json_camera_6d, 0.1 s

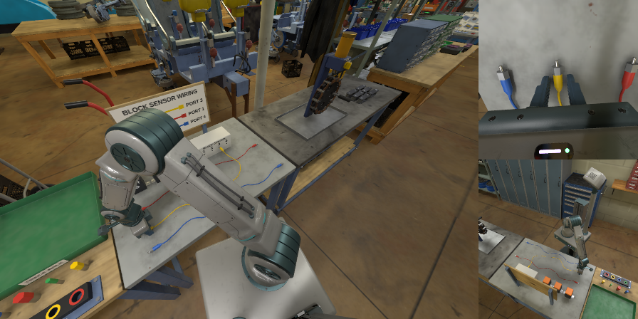R -379 291 667, 0 66 75, -64 -58 50, 27. Base. Camera 707, 0 -66 -75
{"arm": {"position": [-0.379, 0.291, 0.667], "rotation": [-0.767, 0.483, -0.423, -0.642, -0.577, 0.505], "gripper": 0.027}, "base": [0.000, 0.000, 0.000]}

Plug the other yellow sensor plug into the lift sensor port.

{"arm": {"position": [-0.379, 0.292, 0.667], "rotation": [-0.767, 0.483, -0.422, -0.641, -0.578, 0.505], "gripper": 0.000}, "base": [0.000, 0.000, 0.000]}
